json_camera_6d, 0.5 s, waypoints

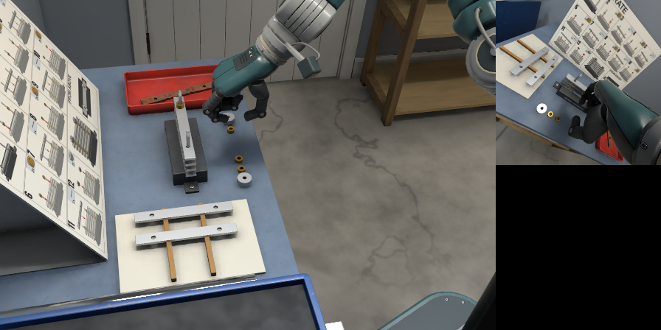R -21 -75 1039, -5 70 72, -98 11 -18, 14, tips 17 26 106, 17 67 107, 6 43 74, -10 40 66, -22 40 59. Camera 782, 5 -70 -72
{"arm": {"position": [-0.021, -0.075, 1.039], "rotation": [0.205, 0.709, -0.674, -0.977, 0.112, -0.180], "gripper": 0.014, "thumb": [0.017, 0.026, 0.106], "index": [0.017, 0.067, 0.107], "middle": [0.006, 0.043, 0.074], "ring": [-0.010, 0.040, 0.066], "little": [-0.022, 0.040, 0.059]}}

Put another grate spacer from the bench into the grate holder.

{"arm": {"position": [-0.018, -0.007, 1.103], "rotation": [0.207, 0.707, -0.676, -0.977, 0.117, -0.177], "gripper": 0.014, "thumb": [0.017, 0.026, 0.106], "index": [0.017, 0.067, 0.107], "middle": [0.006, 0.043, 0.074], "ring": [-0.010, 0.040, 0.066], "little": [-0.021, 0.040, 0.059]}}
